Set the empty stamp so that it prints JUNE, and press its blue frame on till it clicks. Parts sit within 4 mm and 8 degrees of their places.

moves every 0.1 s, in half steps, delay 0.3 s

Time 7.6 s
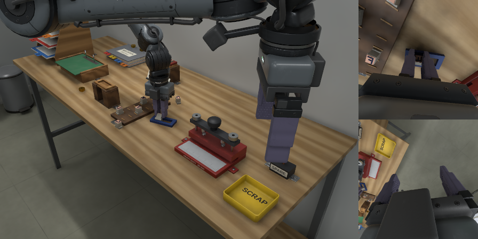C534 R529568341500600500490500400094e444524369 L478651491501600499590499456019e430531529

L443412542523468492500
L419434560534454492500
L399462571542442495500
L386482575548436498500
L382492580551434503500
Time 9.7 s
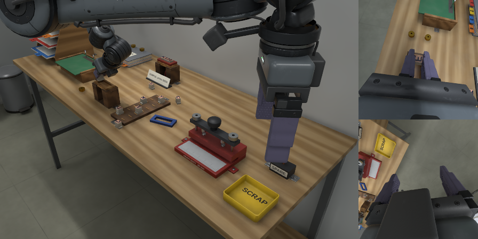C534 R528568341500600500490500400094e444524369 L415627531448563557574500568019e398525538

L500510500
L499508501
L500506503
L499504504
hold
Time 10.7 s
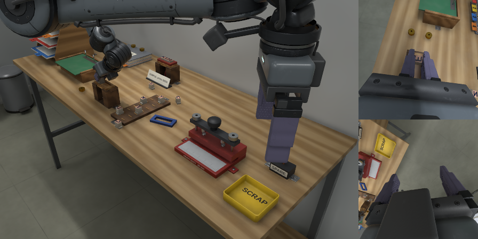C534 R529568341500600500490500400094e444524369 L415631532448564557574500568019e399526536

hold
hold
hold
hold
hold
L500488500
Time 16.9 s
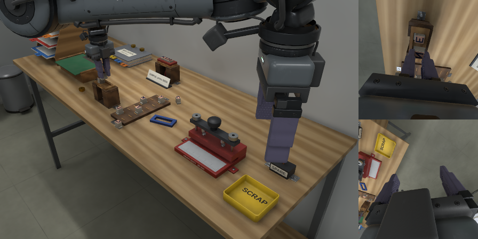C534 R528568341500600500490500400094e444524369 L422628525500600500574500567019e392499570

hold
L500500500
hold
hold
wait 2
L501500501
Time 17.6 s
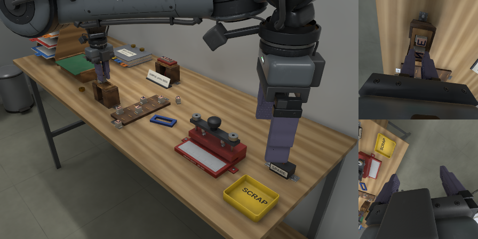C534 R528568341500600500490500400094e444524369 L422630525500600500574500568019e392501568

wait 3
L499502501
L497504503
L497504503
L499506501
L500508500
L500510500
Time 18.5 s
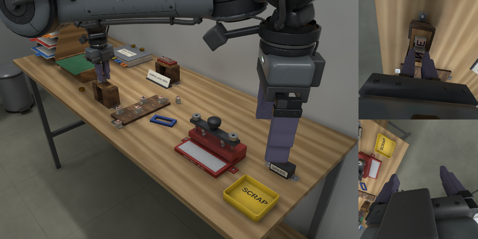C534 R529568341500600500490500400094e444524369 L421630525500600500574500568019e392501568

L499510501
L497510503
L497506503
L497502503
hold
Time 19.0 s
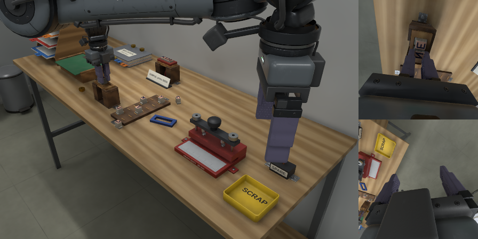C534 R528568341500600500490500400094e444524369 L421633526500600500574500568019e392503567

hold
hold
L500500500500500500512
hold
hold
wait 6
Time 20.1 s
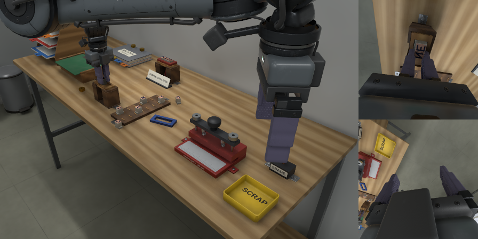C534 R529568341500600500490500400094e444524369 L421634526500600500574500568019e392503566

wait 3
L500488500
L501476501500502500503
L504472501500506500500
L514474497500512500500
L538486496500530500500
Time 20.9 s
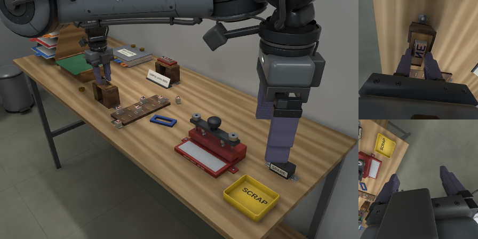C534 R528568341500600500490500400094e444524369 L421633526500600500574500568031e392502567

L564496496500550500500
L591500495500570500500
L609504494499588501500
L619512493500596500500
L622520493500598500500
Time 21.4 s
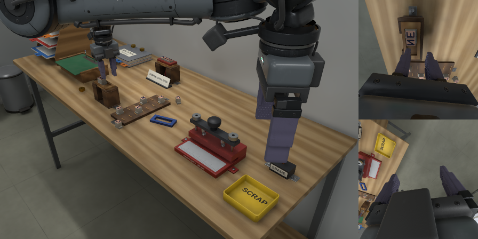C534 R528568341500600500490500400094e444524369 L429627525500600500588500548034e398501571

L620530491500598500500
L623538491500598500500
L619542490500598500500
L615540491500594500500
L598536494500578500500
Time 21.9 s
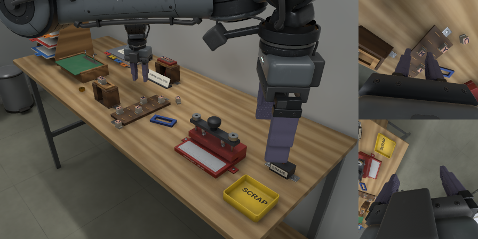C534 R528568341500600500490500400094e444524369 L461632523500600500592500461034e422510567

L576528495500560500500
L544518499500538500500
L521510499501518499500
hold
hold
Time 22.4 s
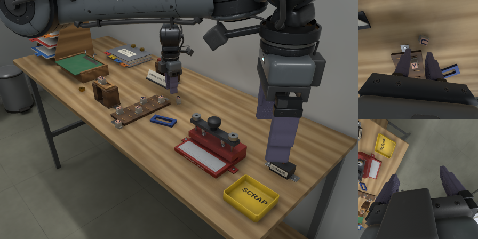C534 R529568341500600500490500400094e444524369 L489643521500600500536500407034e448517551

L501500501
L501500501
hold
L501510499
L500520500
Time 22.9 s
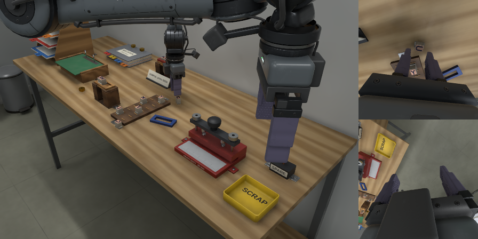C534 R528568341500600500490500400094e444524369 L492644521500600500528500404034e450517549

L499528499
L499534501
L500528500
L500518500
hold
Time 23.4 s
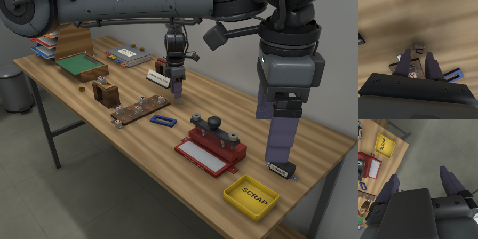C534 R529568341500600500490500400094e444524369 L492648521500600500528500404034e451519545

L500502500
L500500500500500500466
hold
hold
hold
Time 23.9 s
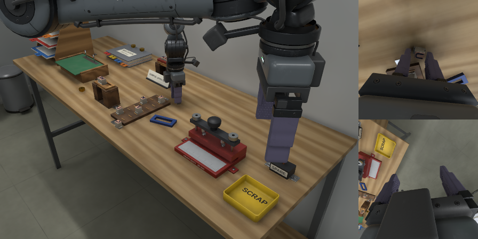C534 R529568341500600500490500400094e444524369 L492652521500600500528500404034e453521540

hold
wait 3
L499490501
L496476501500496500500
L484448501500486500500
L466422500499472501500
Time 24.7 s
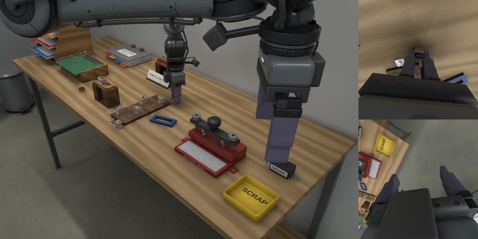C534 R528568341500600500490500400094e444524369 L492652521500600500528500404019e453521540

L439410504499448501500
L415416502500428500500
L395444499500414500500
L387472499500404500500
L383490500500398500500
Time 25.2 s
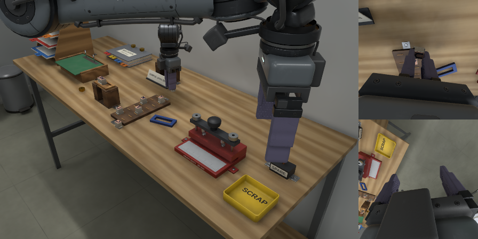C534 R529568341500600500490500400094e445524369 L485636521500600500550500413019e442514558

L381498502500398500500
L383502500500400500500e402482509
L385502500500402500500e404480502
L394500501500410500500
L407500502500420500500
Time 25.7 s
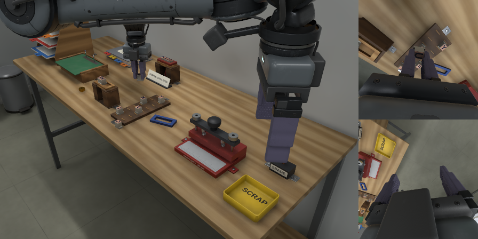C534 R528568341500600500490500400094e445524369 L454628522500600500599500486019e417507569

L431502501500440500500
L458502500500462500500
L482508498500482500500
L493512499
L499510499
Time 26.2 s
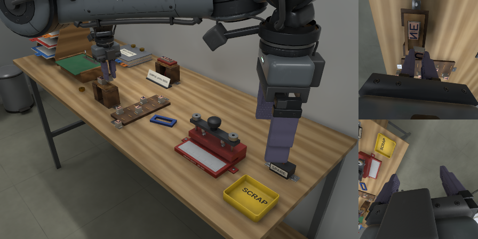C534 R528568341500600500490500400094e445524369 L427628522500600500579500561019e395502569

L500504500500500500500
hold
hold
L499502501
L497504506
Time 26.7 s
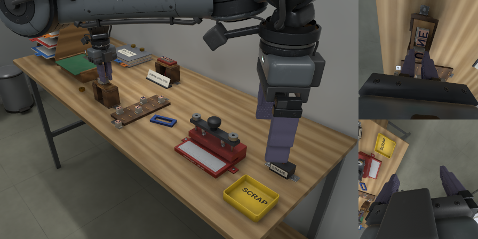C534 R529568341500600500490500400094e444524369 L424630522500600500573500568019e393503567

L499506504
L499506501
L499508499
L499510501
L499510501
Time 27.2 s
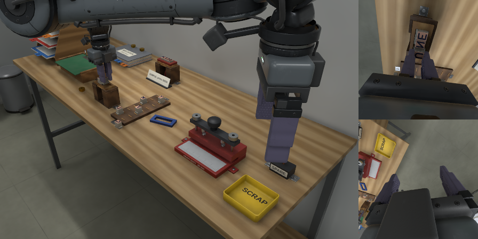C534 R528568341500600500490500400094e444524369 L424631523500600500574500568019e393503567

L499508501
L499506501
L497504503
hold
hold
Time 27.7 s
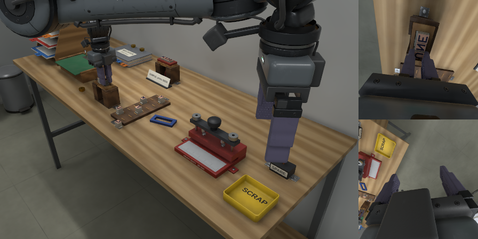C534 R528568341500600500490500400094e444524369 L423633523500600500574500568019e393504566

hold
L500500500500500500512
hold
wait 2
L500500500
hold
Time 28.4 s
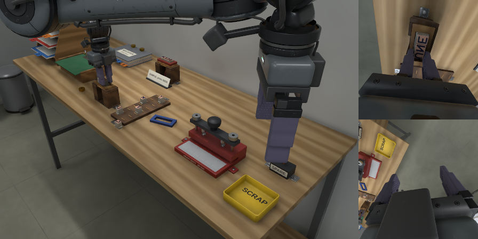C534 R528568341500600500490500400094e444524369 L423633523500600500574500568030e393504566

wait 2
L500488500
L500476500500500500503
L501472499500496500500
L504474490500488500500
L513484470500470500500
L520496452500448500500
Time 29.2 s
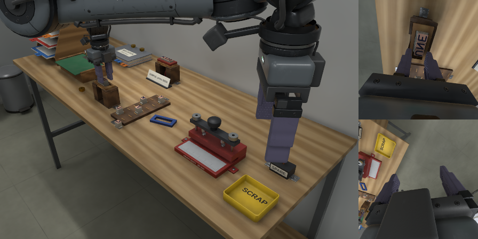C534 R529568341500600500490500400094e444524369 L423630523500600500573500568031e393503567

L530502431500426500500
L536502417501410499500
L539504411501404499500
L540510410500402500500
L542528411500402500500
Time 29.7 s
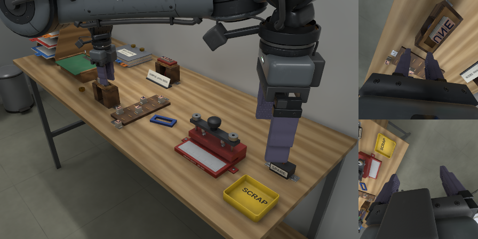C534 R528568341500600500490500400094e444524369 L429627511500600500533500594034e386507559

L539548414500406500500
L532558427500420500500
L523556444501440499500
L513540468501464499500
L507522485500482500500
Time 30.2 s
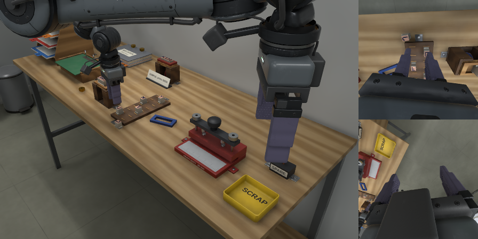C534 R528568341500600500490500400094e444524369 L439636486500600500444500583034e380521526

L503508497
hold
hold
hold
L500510500
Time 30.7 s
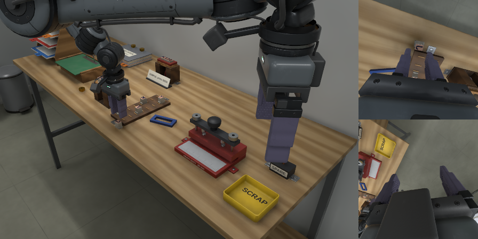C534 R529568341500600500490500400094e444524369 L442643480500600500425500567034e385526511

L500522500
L501530499
L501532501
L501526501
L500518500
hold
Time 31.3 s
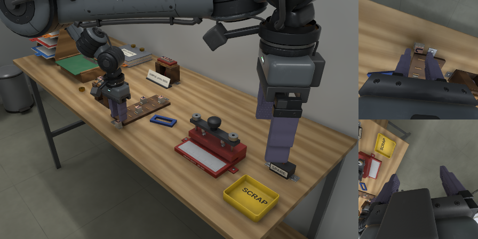C534 R528568341500600500490500400094e444524369 L442647479500600500426500567034e387527509

L500502500
L501500501499500499466
hold
hold
hold
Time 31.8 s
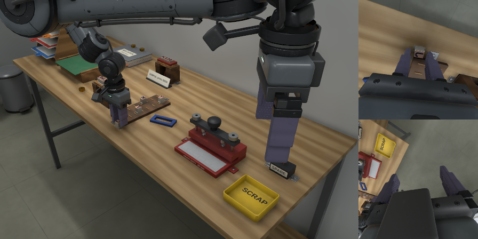C534 R528568341500600500490500400094e444524369 L442652480500600500426500567034e390528508

hold
hold
hold
hold
L500490500e496498510
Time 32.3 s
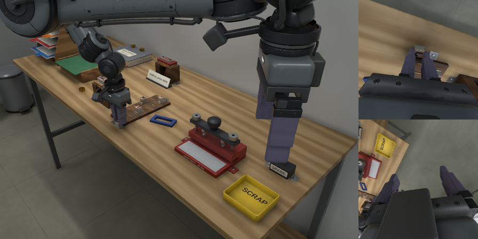C534 R528568341500600500490500400094e444524369 L442652480500600500426500567019e390528508

L499474501500504500500
L494446511500514500500
L490422524500528500500
L483412545501552501500
L477418562500574500500
L472444575500590500500e490456624
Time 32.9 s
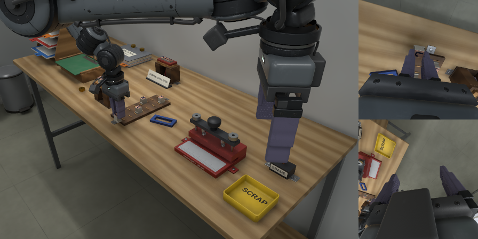C534 R529568341500600500490500400094e444524369 L441643481500600499431501572019e386526513

L467470580500598500500e516458625
L468488585500602500500
L468498582500600500500
L471502576500592500500
L475500566499582501500
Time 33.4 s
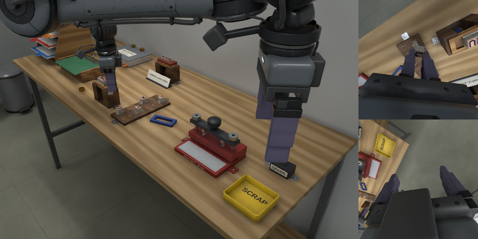C534 R529568341500600500490500400094e444524369 L434627500501600500503500600019e381515543

L481500549500560503500
L488502531501536501500
L493510513500518500500
L499514504
L500508500
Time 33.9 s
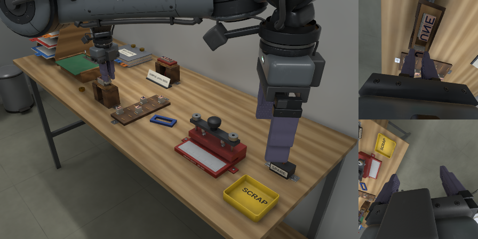C534 R529568341500600500490500400094e444524369 L428627518500600500570500572019e392504565

hold
hold
hold
L499504504
L497506506501500501500
L497506503
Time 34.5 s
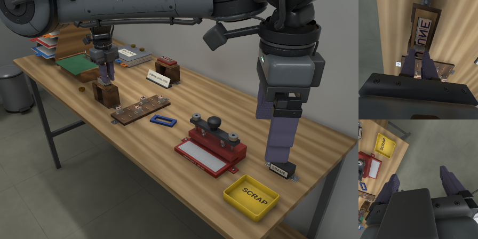C534 R528568341500600500490500400094e444524369 L427629519500600500573500568019e394504566

L499506501
L499508501
L500508500
L499510499
L500510500
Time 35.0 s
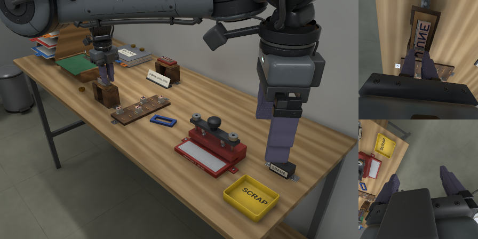C534 R528568341500600500490500400094e444524369 L426631520499600500573500568019e394505566

L499506501
hold
L497502503
hold
hold
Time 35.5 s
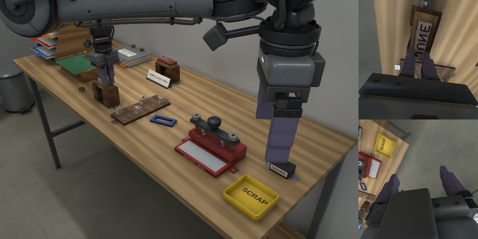C534 R529568341500600500490500400094e444524369 L426633520499600500573500568019e394506564

L500500500500500500512
hold
hold
hold
hold
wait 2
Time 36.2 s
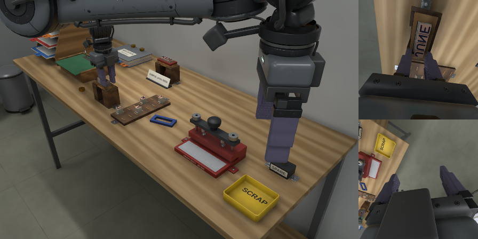C534 R528568341500600500490500400094e444524369 L426633520499600500573500568031e394506564

hold
L500488500
L500476500500500500513
L504472499
L510474493500498500525
L528484483500494500500
L547496471500490500500
L570500457500488500500
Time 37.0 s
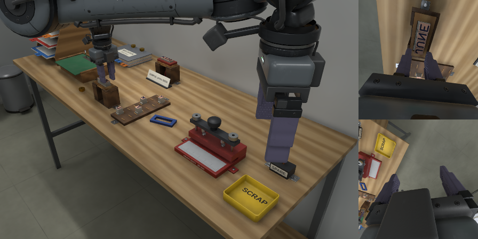C534 R528568341500600500490500400094e444524369 L426629520499600500573500568031e394504567

L584502448500484500500
L591502444500482500500
L592504443500482500500
L592520443500482500500
L592538443500482500500
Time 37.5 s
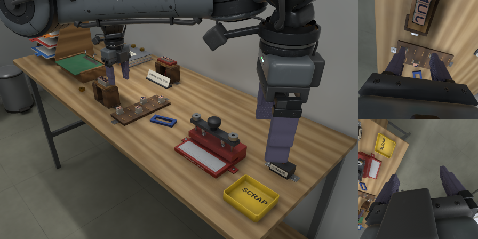C534 R528568341500600500490500400094e444524369 L441627511500600500566500575056e396512559

L592560443500482500500
L588574447499482499500
L574572455500486497500
L554562467501490499500
L531540480500494500500
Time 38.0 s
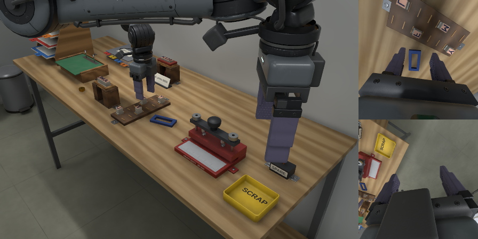C534 R528568341500600500490500400094e444524369 L467635495499600500552500586056e410527538

L514520492500496500500
L503508500
hold
hold
hold
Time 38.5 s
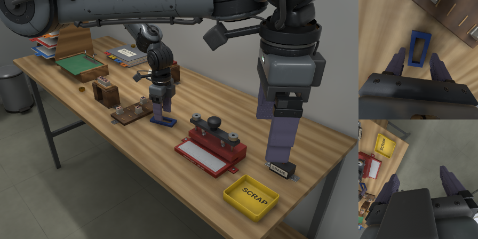C534 R529568341500600500490500400094e444524369 L480649486500600500544500590056e426532523

hold
hold
L500508500
L500514500
L500518497
L500522497
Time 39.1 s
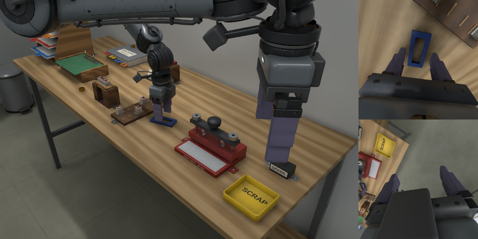C534 R528568341500600500490500400094e444524369 L480650486500600500544500590056e426532523

L501518499
L501510501
L499506501
hold
hold
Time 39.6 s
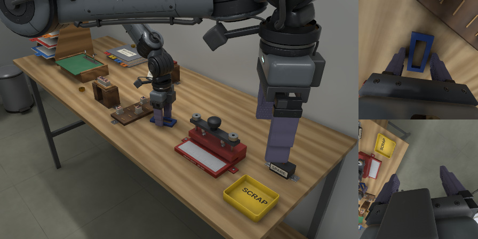C534 R529568341500600500490500400094e444524369 L481655486500600500544500590056e430533519

L501498499500500500460
L500500500500500500460
L500500500500500500460
hold
L500500500500500500460
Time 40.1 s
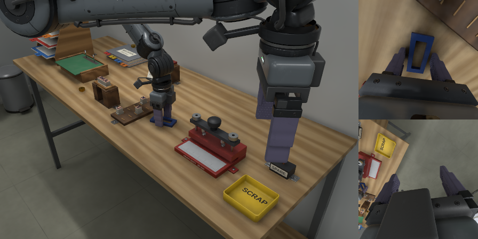C534 R528568341500600500490500400094e444524369 L480655486500600500544500590056e430533519

L500500500500500500490
L500500500500500500490
L500500500500500500490
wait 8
L500490500
L496476501
L484448510500502500500
L470420521500506500500
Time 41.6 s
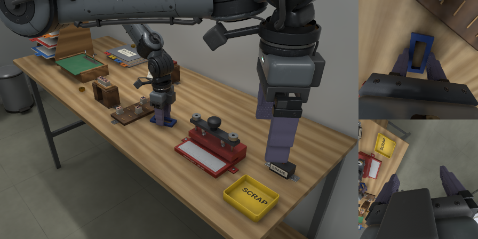C534 R529568341500600500490500400094e444524369 L480655486500600500544500590041e430533518

L445406538500510500500
L423406550500514500500
L406424561500516500500
L400446567500518500500
L398472567500518500500e448436587
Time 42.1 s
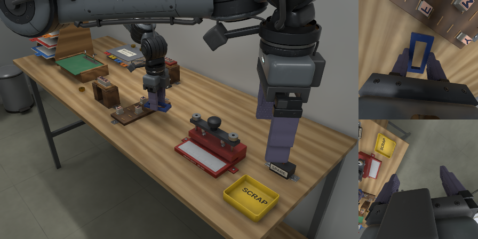C534 R529568341500600500490500400094e445524369 L474638490500600500547500588041e415530533

L396492568500518500500
L396500568499520501500
L396502566499518501500
L406500561500516500500
L416500554500516500500
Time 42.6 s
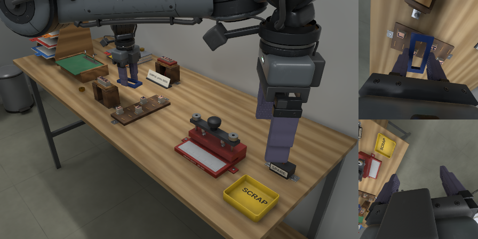C534 R529568341500600500490500400094e445524369 L447625508501600500561499579041e397514557

L439502540500512500500
L463502525500506500500
L483508511
L493512504
L500510500
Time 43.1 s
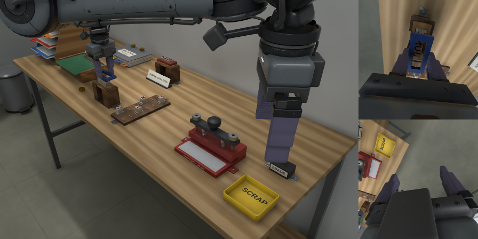C534 R528568341500600500490500400094e445524369 L423626524500600499573500569041e392499570

hold
hold
hold
L500502500
L503506500503502500500
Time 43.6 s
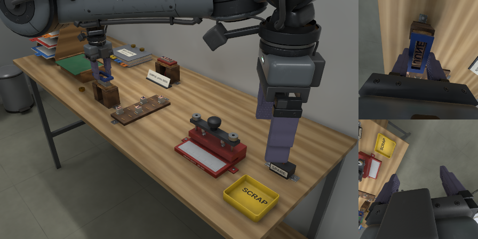C534 R529568341500600500490500400094e444524369 L421628526500600499573500568041e392499570

L501510499
L499512499500500500500
L499514501
L501516501
L501516499
L501514496
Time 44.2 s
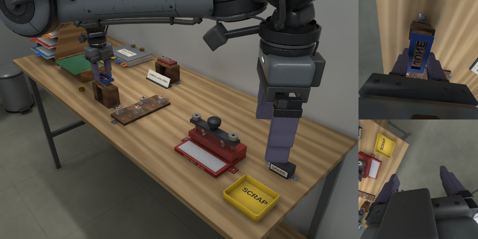C534 R528568341500600500490500400094e444524369 L421630526500600500574500568041e392500568

hold
hold
hold
hold
L500506500
